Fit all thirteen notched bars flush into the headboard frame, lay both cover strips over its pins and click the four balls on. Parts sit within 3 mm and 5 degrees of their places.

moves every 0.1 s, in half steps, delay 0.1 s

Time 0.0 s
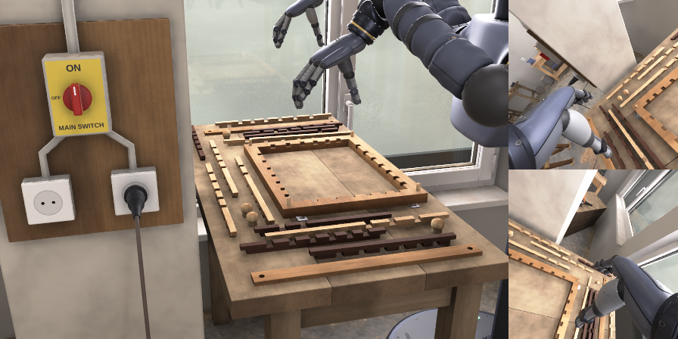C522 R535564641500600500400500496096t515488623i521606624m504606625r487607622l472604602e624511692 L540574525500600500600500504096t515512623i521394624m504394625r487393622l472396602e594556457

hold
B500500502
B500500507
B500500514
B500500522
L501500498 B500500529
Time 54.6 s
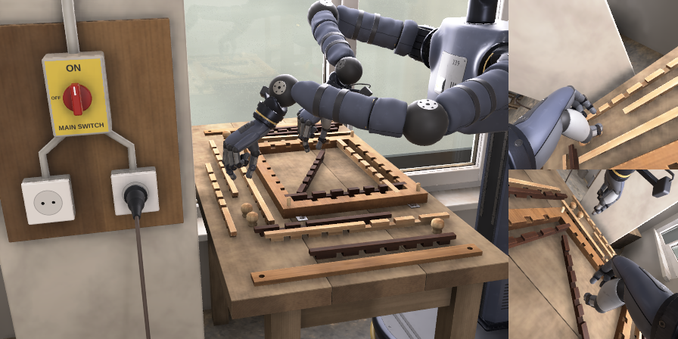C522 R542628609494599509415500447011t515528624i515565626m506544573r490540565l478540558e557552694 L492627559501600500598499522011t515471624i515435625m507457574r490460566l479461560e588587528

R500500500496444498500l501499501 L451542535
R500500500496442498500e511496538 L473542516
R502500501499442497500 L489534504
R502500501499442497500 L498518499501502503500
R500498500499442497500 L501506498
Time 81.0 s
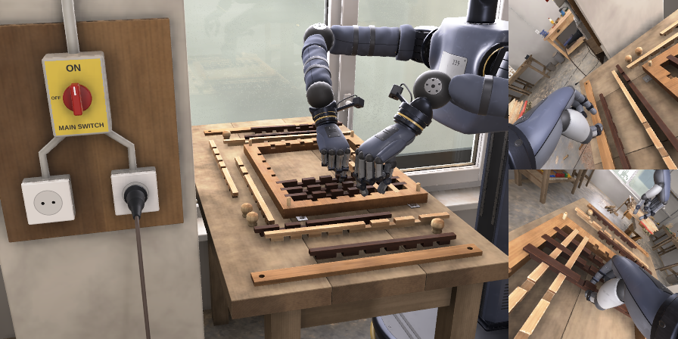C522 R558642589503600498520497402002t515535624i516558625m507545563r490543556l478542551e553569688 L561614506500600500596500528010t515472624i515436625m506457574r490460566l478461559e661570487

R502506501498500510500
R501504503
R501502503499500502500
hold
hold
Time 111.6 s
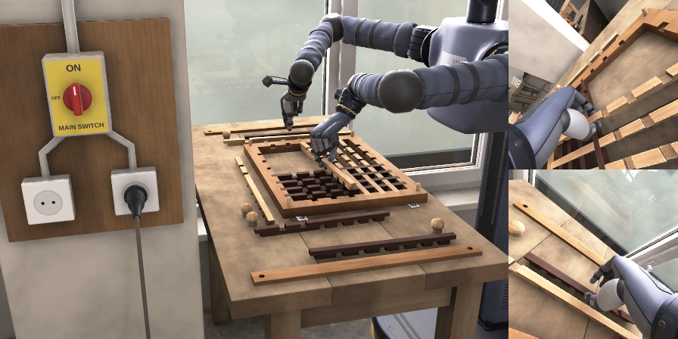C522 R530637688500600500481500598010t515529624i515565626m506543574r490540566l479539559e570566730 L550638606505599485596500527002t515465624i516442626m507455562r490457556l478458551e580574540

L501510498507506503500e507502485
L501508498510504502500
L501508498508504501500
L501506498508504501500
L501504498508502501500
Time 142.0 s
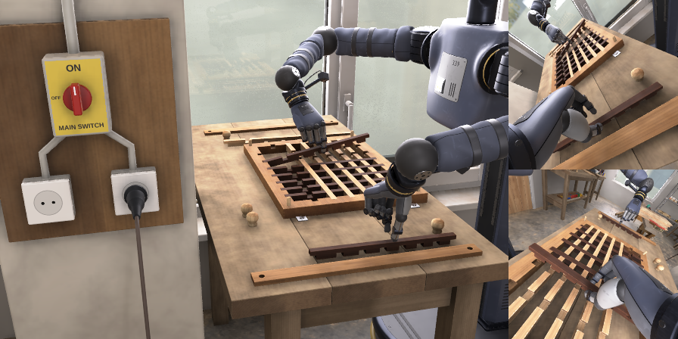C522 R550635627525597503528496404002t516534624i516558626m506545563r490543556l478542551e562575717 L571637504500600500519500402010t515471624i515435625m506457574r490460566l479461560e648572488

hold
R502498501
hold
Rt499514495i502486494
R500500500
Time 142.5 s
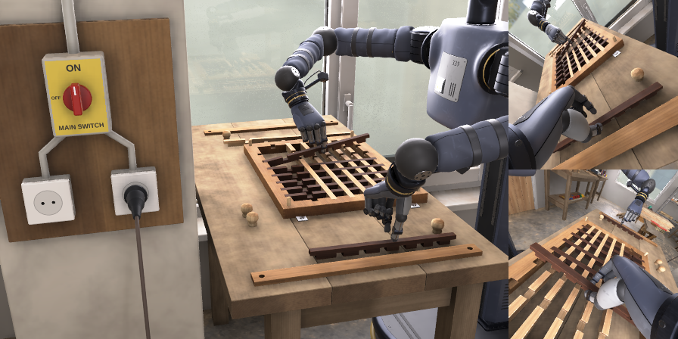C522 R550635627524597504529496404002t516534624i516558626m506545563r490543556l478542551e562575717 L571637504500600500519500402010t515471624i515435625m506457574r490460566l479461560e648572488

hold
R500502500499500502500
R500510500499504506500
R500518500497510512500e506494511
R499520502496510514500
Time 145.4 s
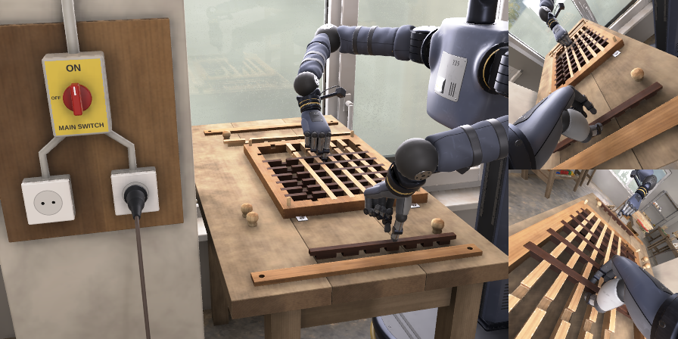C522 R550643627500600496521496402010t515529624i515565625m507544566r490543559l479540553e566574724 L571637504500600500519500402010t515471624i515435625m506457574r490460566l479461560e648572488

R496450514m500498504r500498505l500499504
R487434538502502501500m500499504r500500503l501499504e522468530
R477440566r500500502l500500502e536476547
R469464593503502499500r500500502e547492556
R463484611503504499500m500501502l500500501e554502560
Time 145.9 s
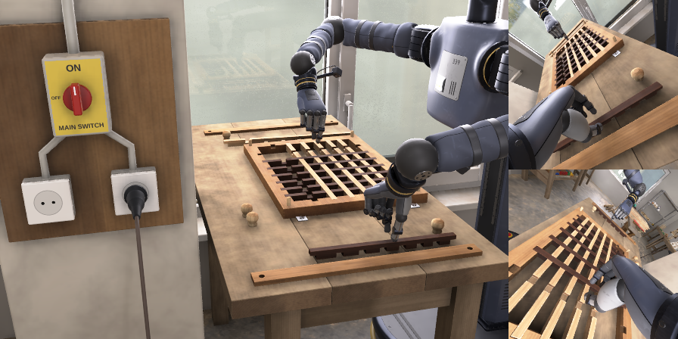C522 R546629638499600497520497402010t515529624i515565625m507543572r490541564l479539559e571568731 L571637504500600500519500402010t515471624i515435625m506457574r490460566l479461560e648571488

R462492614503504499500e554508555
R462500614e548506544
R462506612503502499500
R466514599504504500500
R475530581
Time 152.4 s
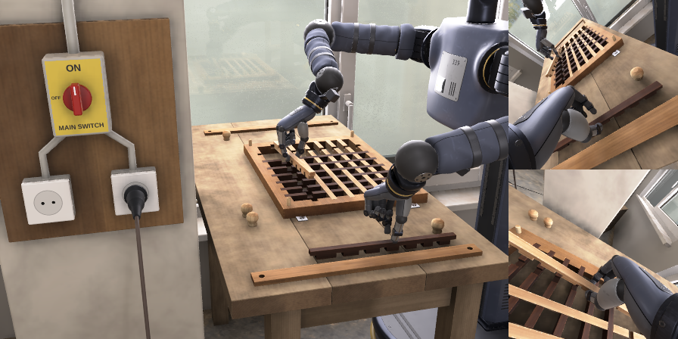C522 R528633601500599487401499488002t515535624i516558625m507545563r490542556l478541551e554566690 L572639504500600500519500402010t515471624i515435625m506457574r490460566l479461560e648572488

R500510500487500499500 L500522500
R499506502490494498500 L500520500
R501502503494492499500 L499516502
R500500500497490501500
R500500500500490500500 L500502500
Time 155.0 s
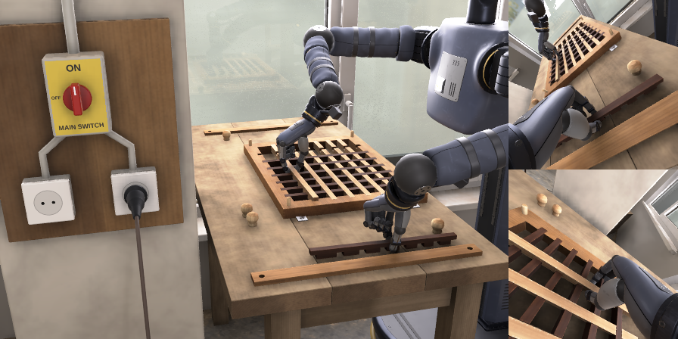C522 R528642601499600496402499479002t515535624i516558625m507545563r490542556l478541551e553570686 L572644504500600500519500402001t515465624i516441625m506456572r490460564l479461558e647573488

R498504499508500501500 Lm500500497r500500497l501499497
R501506498510500502500 Lt502486496m500500497r500500497
hold
Lm500500497r500500497l500500498
hold
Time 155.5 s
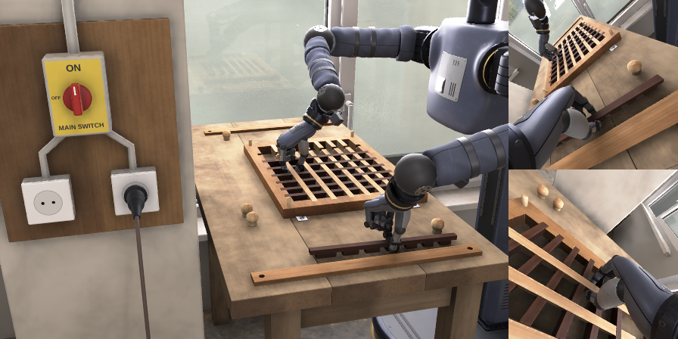C522 R527643601498600503402499479002t515535624i516558625m507545563r490542556l478541551e553570682 L572644504500600500519500402001t515465624i516441625m506456568r490460560l479460555e647573488

hold
Lm500500497r499499498l500499498
hold
hold
Lm500499498r500498499l500499499
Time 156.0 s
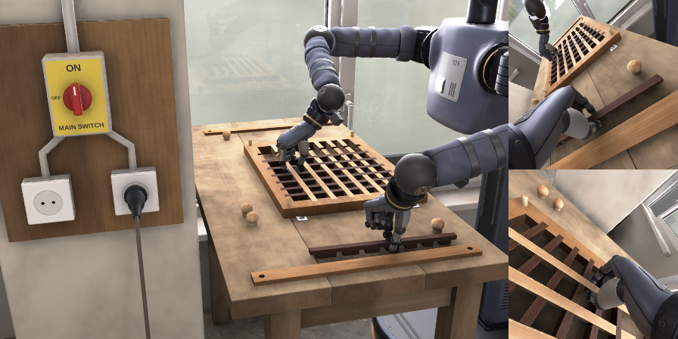C522 R527643601498600503402499479002t515535624i516558625m507545563r490542556l478541551e553570682 L572644504500600500519500402001t515465624i516441625m506456564r490459557l479459551e647573488

Rt501510497i502490497r500501500 L500496500
Rt500503499i500497499 L500480500
Rt500499500i500501500r500499500 L499460502
Rt500498500i500502500r500499500 L496438518501502498500
R500498500t500497500i500503500 L493424539
R500482500t500497500 L487436569500500496500e492476503
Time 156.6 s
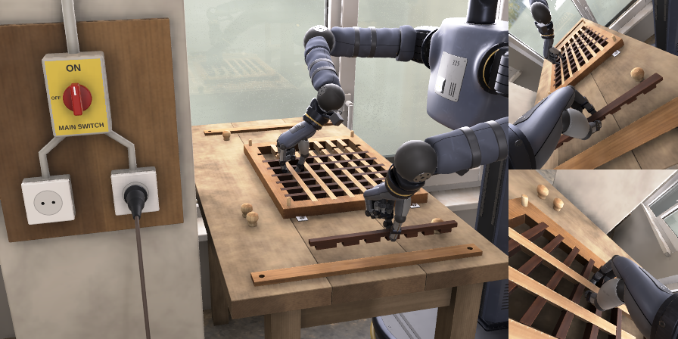C522 R527643601498600503402499479005t515533624i516560625m507545563r490542556l478541551e553570682 L571636506500600500518500402002t515465624i516441625m506455562r490458556l478458551e648572488

R500460504i499502500 L481456595501500494500
R499440526i499502500m500499505r500500503l500500503e506456527 L478474606501502494500
R497428551t500499500i499502500m500499504r500499504l500499503 L478488611502502495500
R494440581500502500500i500502500m499499508r500499508l501498506 L479496614502500495500
R494460607 L479500614502500495500
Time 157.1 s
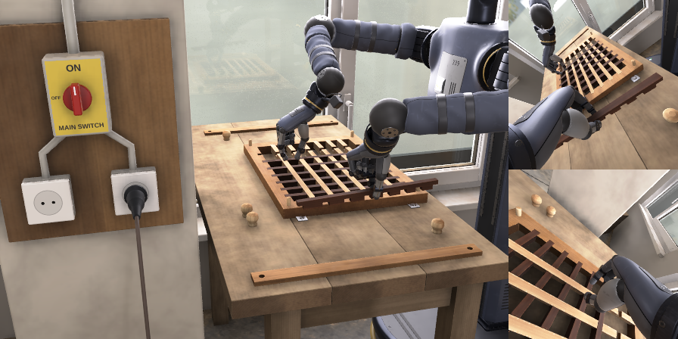C522 R527631606498600502402498480009t515530624i515564625m507544566r490541559l478541553e554561689 L566625531505600501517500401002t515465624i516441625m506455562r490458556l478458551e640567489

R493474618499504497500l500500503e534484614 L478498613502500496500e437486522
R492480619m500500502r500500502l500500502e544488612 L478498613500502496500e430482528
R495482618500502500500m500500502l500500502e553498612 L478500611501502494500e425486534
R495484618500504500500m500500502r500500501e562504607 L478500611502500495500e425488539
R492486619499504497500m500500502e570508602 L480500612502500495500e425490545
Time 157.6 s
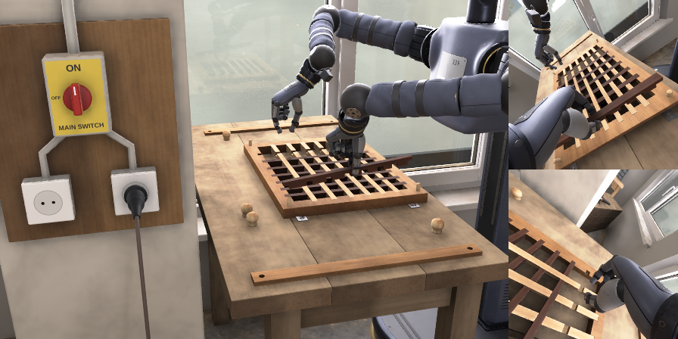C522 R525623638498600502402499482010t515530624i515565625m506543572r490540565l478539558e565558720 L560625562511599501516499401002t515465624i516441625m506455562r490458556l478458551e621564496

R492484619e578512594 L480500612502502496500e424490551
R494484620500504500500e582516585 L478500611502500496500e425492558
R494484620500504500500e584520575 L478500611502500495500e429494565
R493482618e587524565 L478500611502502495500e431496570
R492484615499504497500e583526555 L478498611502502496500e435498576
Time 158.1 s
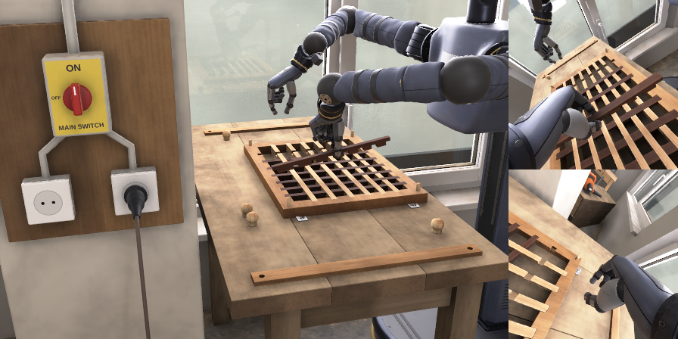C522 R523618671499600501401499485010t515530624i515565625m506543574r490540566l478539559e587562746 L554625594517599502515500401002t515465624i516441625m506455562r490458556l478458551e600561512

R494486607 L478498611502500496500e438502584
R496486592500502500500 L479500609502500495500e445500587
R497488571 L481500605502500495500
R497492549500502500500 L481500601500500496500
R497496525 L483500587502500496500
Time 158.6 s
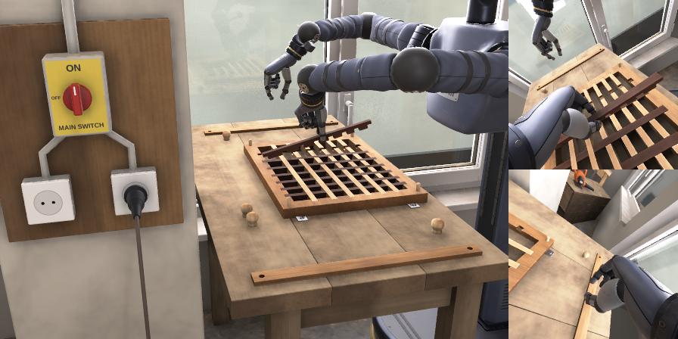C522 R522614699500600500401500488010t515530624i515565625m506543574r490540566l478539559e605569757 L549625625522597503514500401002t515465624i516441625m506455562r490458556l478458551e583562536

L487500569e478508563
L491508544501500498500e486506546
L496512524
L499510508
hold
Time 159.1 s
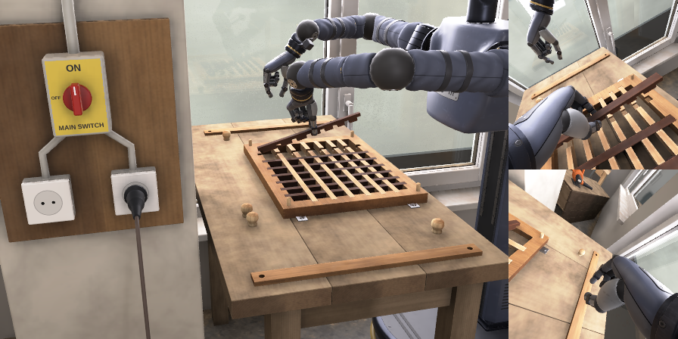C522 R521614702500600500401500488010t515530624i515565625m506543574r490540566l478539559e607569758 L546627642525597503514500401002t515465624i516441625m506455562r490458556l478458551e577565552

hold
hold
hold
Rt500498501i499502501
Rt500490502i499512502
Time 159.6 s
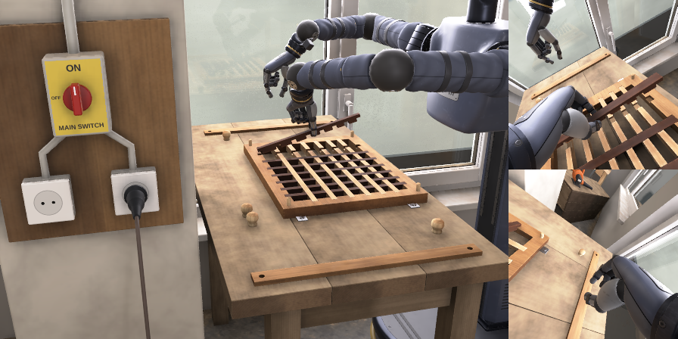C522 R521614702500600500401500488010t515529624i515565626m506543574r490540566l478539559e607569758 L545627642525597504514500401002t515465624i516441625m506455562r490458556l478458551e577565552

Rt500476502i499526501
Rt500466499i500534498
Rt500468497i501529496
hold
hold
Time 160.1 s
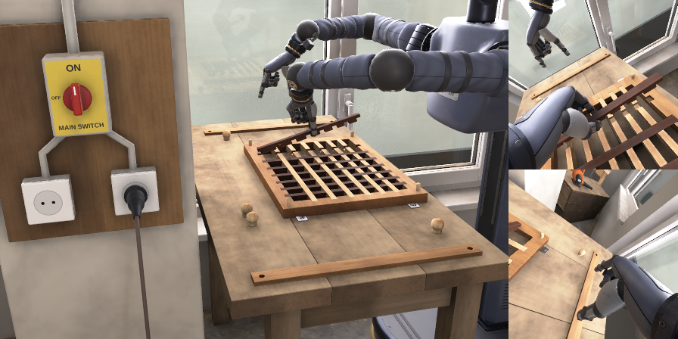C522 R521614702500600500401500488065t515493624i515603625m506543574r490540566l478539559e607569758 L545627642525597504514500401002t515465624i516441625m506455562r490458556l478458551e577565552

hold
hold
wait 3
R501508503500488500500t501509502i500491502 L500506500501502494500
R500516504502474501500t501516501i500483500 L499512497500504489500
R500526511500460500500t500515499i500484498 L498514499501502487500
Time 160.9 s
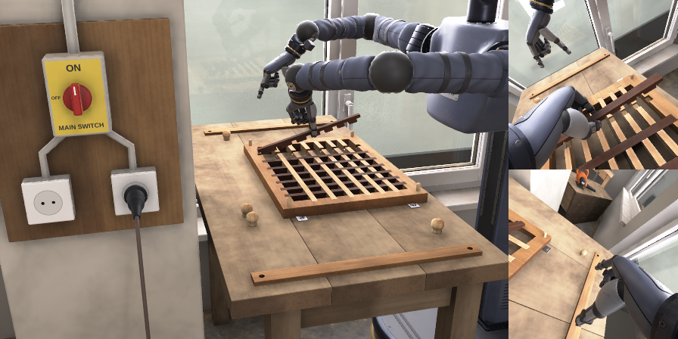C522 R521615702500600500402500482065t515492624i515601625m506543574r490540566l478539559e608569758 L545628641528596503513500401002t515465624i516441625m506455562r490458556l478458551e577566552

R500530515500450500500t500511495i500488492 L500510500503500488500
R499532517500444500500t500509489i501488483 L502506501501496492500
R500534515500440500500t501511484i501490485 L500502500500492496500
R498534514499440502500t500505491i500497493 L501502498499490497500
R497534516499442502500t500505492i500499498 L501500498501490498500
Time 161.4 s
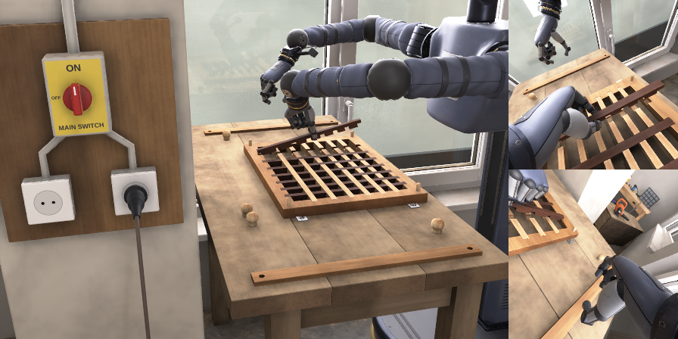C522 R521624706500600500423500436032t517513612i516577608m506543574r490540566l478539559e609571758 L546630641535593505516500401002t515465624i516441625m506455562r490458556l478458551e577570553

R499534517499442502500t499502498i500498499 L501498498500490500500
R500534515500440500500t500505499i501495498m500500498r500500498l500500499 L501500498500490500500
R500534515500440500500t500501499i500500499m500500501r500500501l501500500 L501500498500490500500
R498534514500440500500r500500501 L498500499500490500500
R498534514499440502500l500500501e447498472 L500500500500490500500e502486495
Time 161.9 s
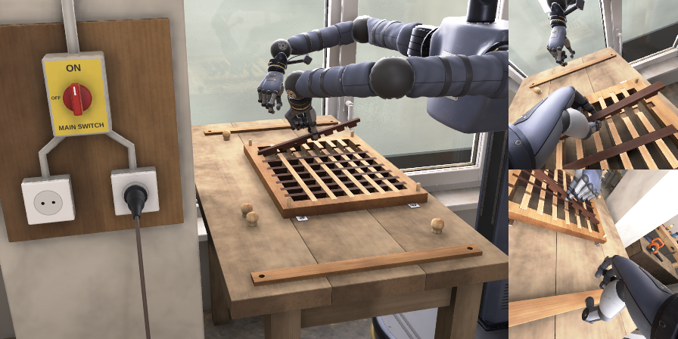C522 R521634711500600499469499405027t516517608i516576607m506543573r490540565l479539559e601571755 L546630641535593509526500403002t515465624i516441625m506455562r490458556l478458551e577569550

R498532514499442502500 L503500499500492500500t503486495i502513495r500499500
R498526514500450500500 L501500498499494502500
R500524511500460500500
R501520507500472500500
R500516504500482500500
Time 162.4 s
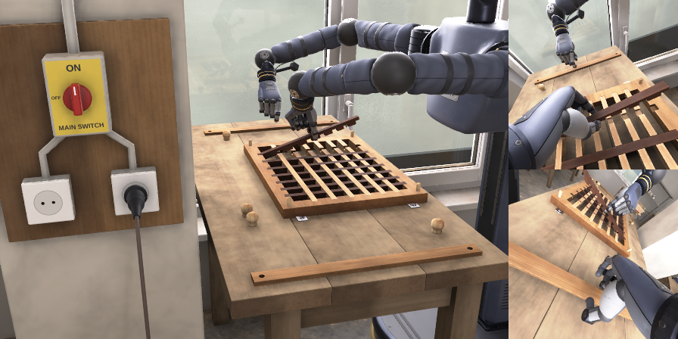C522 R520642714500600498515498401029t516517607i516577607m506543575r490540566l478539560e588572747 L546630641534594511531499405002t514465624i516441625m506455562r490457556l478458551e578566549

R499510502i500500501
hold
R502500501
hold
Lt504487495
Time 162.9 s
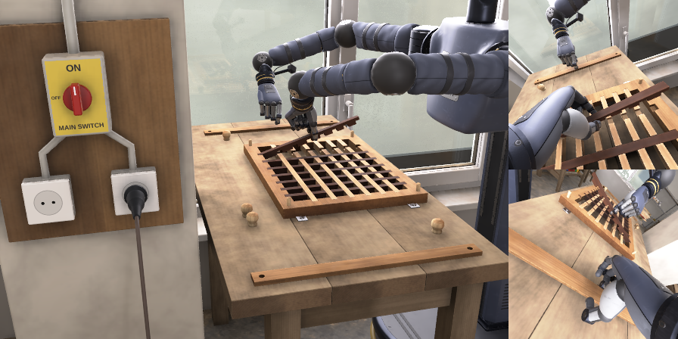C522 R520644715500600498520498402029t516517607i516577608m506543575r490540566l478539560e585573746 L546630641534594511531499405002t514465624i516441625m506455562r490457556l478458551e578566549

R500500500500498500500
hold
hold
R500506500 L502512501499506506500
R500516500 L504524502496510514500
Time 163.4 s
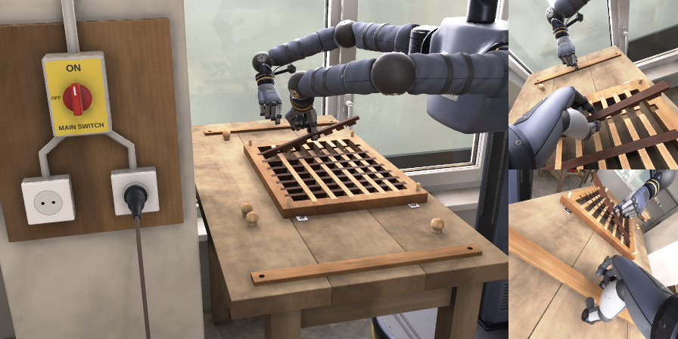C522 R520644715500600498521498402029t516517607i516577608m506543575r490540566l478539560e585573746 L546630641533594510531500405002t514465624i516441625m506455562r490457556l478458551e578566549

R500520500 L507528503494508517500
R501518498 L507526503495506520500
R501516498 L508526501495506520500
R500514500 L508526501495504520500e499484506
R498508499 L506520501497504516500e500480511
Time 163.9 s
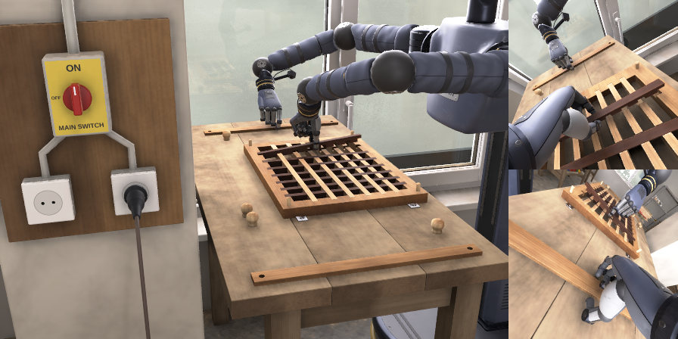C522 R520649715500600498521498402029t516517607i516577608m506543575r490540566l478539560e584575745 L547638642517599504524500403002t515465624i516441625m506455562r490457556l478458551e578566550

Re498496499 L504512500497504512500e499488506
L502508501498504510500e500490504
L500508500499502508500
L503508499498502505500
L503506499498500505500
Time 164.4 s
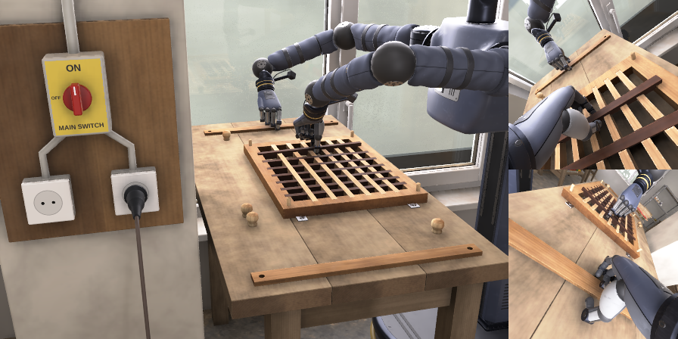C522 R520649715500600498521498402029t517517607i516577608m506543575r490540566l478539560e584575744 L547641642506600501521500402002t516465624i516441625m506455562r490457556l478458551e578562552

Rt499500500 L503506499499500508500
L504508502498500510500e501486507
Le500494504
L503508499499500502500
hold
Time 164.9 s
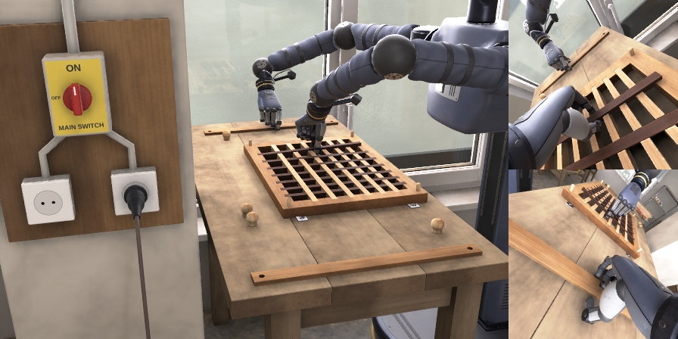C522 R520649715500600498521498402028t516517607i516577608m506543575r490540566l478539560e584575744 L547642642499600500521500402002t516465624i516442625m506455562r490457556l478458551e578558553

L502506501
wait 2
Rt500505500i500496500 Lt503490497i502510497
Ri500495500 Lt501497499i501503499
Ri501495500 Lt500501500i500499500
R502502501t501503500i501495500 Lt500502500i499498500
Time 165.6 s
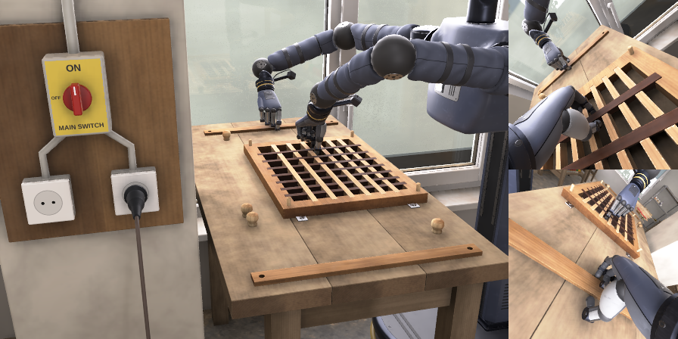C522 R520649715500600498521498402024t516520607i516574608m506543575r490540566l478539560e584575744 L547643642499600500521500402002t516465624i516441625m506455562r490457556l478458551e578558553

Ri501495500 Lt500503500i499497500
Ri501495500
Rt500497500i500499500
Rt500500499i500498499m500500499r500500499l501500499 Lt500502500i500498500m500501505r500502503l500501504
Rt500503499i500496498m500500497r500500497l501500497 Lm500501504r500503504l500501503
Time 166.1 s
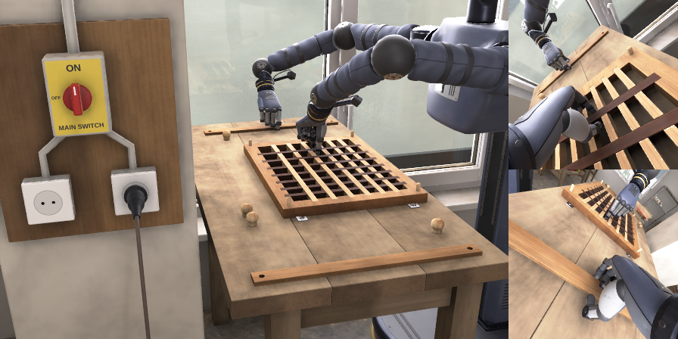C522 R520649715500600498521498402020t517521606i517569608m506543575r490540566l478539560e584575744 L547643642499600500521500402008t515469624i515437625m506455562r490457556l478458551e578558553

Rt500505499i500495498 Lt500502501m500501508r500501505l501502506
Rm500500497r500500497 L500496500m500500505r500501503l500500503
Rt501505499i501493498m500500497r500500497l501500497 L500482500m500500503l500500503
Rm500500497r500500497 L500462496m500500502r500500502l500500502
Rm500500497r500500497 L502442477500494500500m500500502r500500502
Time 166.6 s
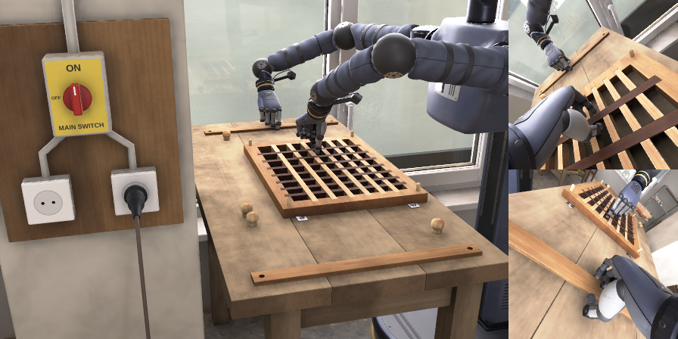C522 R520649715500600498521498402018t516523606i517568607m506543570r490540562l479539556e584575745 L547640642499600500521500402010t515471625i515435625m507456570r490460562l478460557e578557553

Rm500500497r500500497l500500498 L505432454500484500500
L509444423500472500500m500500502r500500502l500500501
Rm500500497r500501497l500501498 L508462399500464500500m500500502r500500502e552434429
L510478386501462498500e559438432
R500498500m500500497 L512486385499460497500m500500502r500500502l501501501e561456429
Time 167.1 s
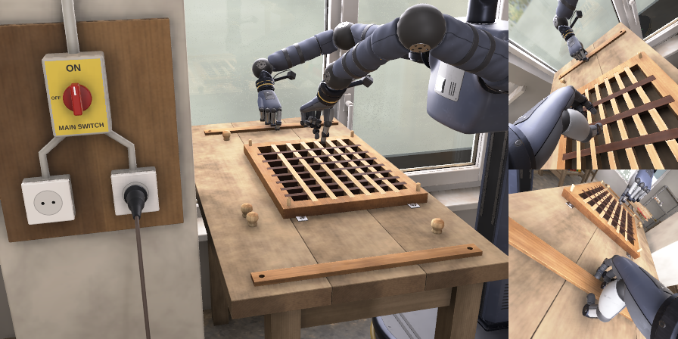C522 R520649715500600498521498402017t517524606i517568608m506543566r491541558l479540553e584575744 L549626622499600500543500410010t515471625i515435625m507457573r490460565l478460559e588541539

R500482500m500501498r499501499l500501499 L512488387499460497500e561494409
R501460498 L512490385498460499500e565532389
R508430488502496501500 L513490383500460500500e572548390
R516410474500490500500t499505498m500501499r500501499l500501499 L511488382500460500500e579546402
R531414455500480500500 L511488382498460499500e584532421
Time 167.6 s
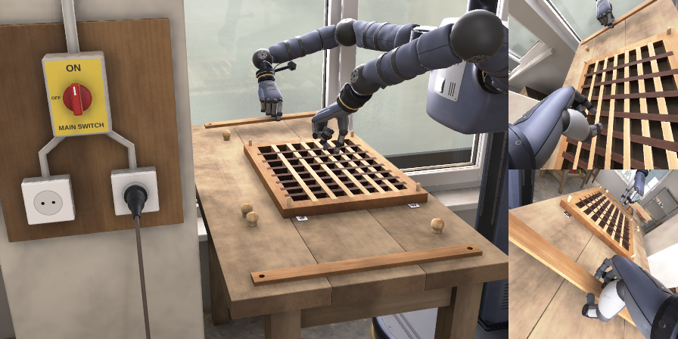C522 R521638713500600499523499403018t518524607i517568608m506544563r490542557l479541551e586572746 L552623590500600500574500432010t515471625i515435625m507457575r490460566l479461560e606542513

R547428435501470498500 L512490387498460499500e586538431
R557446423501464498500 L510488386498460499500e589540439
R561462413500460500500 L511488384500458500500
R565474409498458499500 L511488384500460500500e586542460
R568484408499458497500 L511488384498460499500
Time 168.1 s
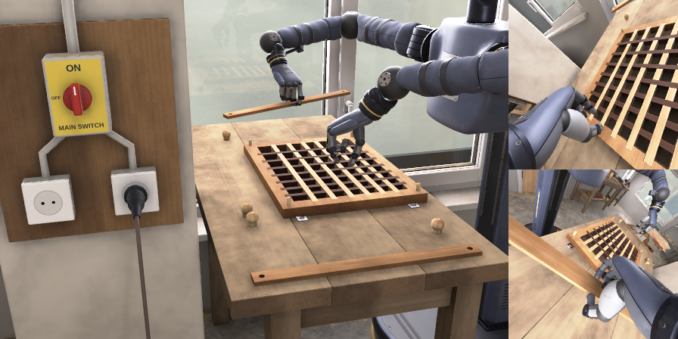C522 R536622693500600499553499415018t517524607i517568608m506545563r490542556l478542551e588567748 L556619558499600500594501466010t515471625i515435625m507457575r490460566l479461560e631553494

R567492405501458498500e469486475 L511490384499460497500
R567498405501458498500e462484467 L511488384500460500500
R567500405499458497500e456488461 L511488384500460500500
R569500406498458499500e452488452 L512490387498460499500
R566500407498458499500e449486444 L510490399498464499500
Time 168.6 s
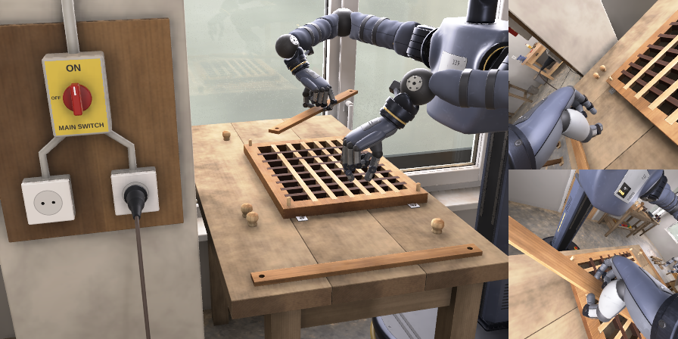C522 R555621667502600501582499443018t517524607i517568608m506545563r490542556l478542551e579563740 L559616525500600501600500505010t515471625i515435625m507457575r490460566l479461560e653563488

R566500407499458497500e444486431 L508490414498470499500
R566500407501456498500e440490418 L506492433498476499500
R566500407500456500500e443490408 L505496450500482500500
R568500408498458499500e448490397 L502498472
R568500408498458499500e453496386
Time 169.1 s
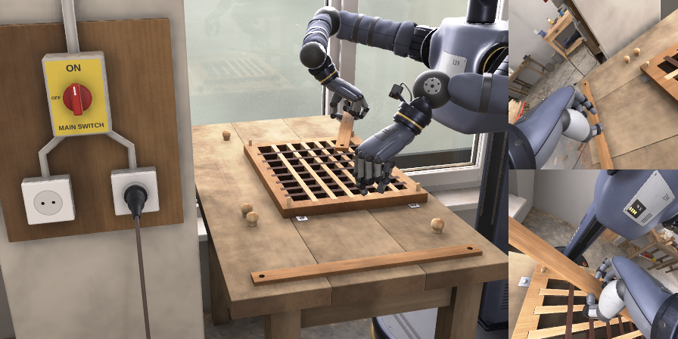C522 R573621641502600502598499482018t517524607i517568608m506545563r490542556l478542551e564559719 L561614506500600501596500528010t515471625i515435625m507457575r490460566l479461560e662567487

R564508411498460499500e460502379
R559522417500464500500e470508381
R546536437500472500500e481518406
R529544460498482499500e490524434
R513540482498490499500
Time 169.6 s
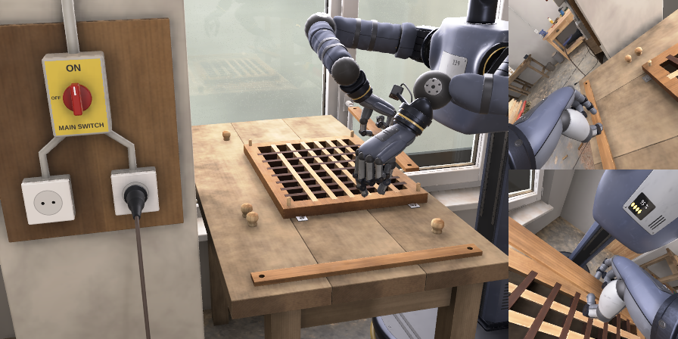C522 R589627619501600503599498516018t517524607i517568608m506545563r490542556l478542551e554561687 L561615505500600500596500528010t515471625i515435625m507457575r490460566l479461560e662567487

R503530497
R499516502
hold
hold
hold
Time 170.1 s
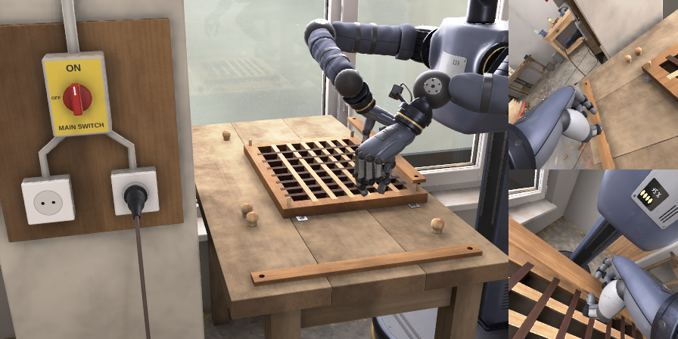C522 R590633618501600502598498518018t517524607i517568608m506545563r490542556l478542551e553565683 L561614506500600500596500528010t515471625i515435625m507457575r490460566l479461560e662567487

hold
Lt500502500i500498500
Lt500510502i499488502
Lt500524502i499473502
Lt500534499i500466499
Lt500532497i501471496
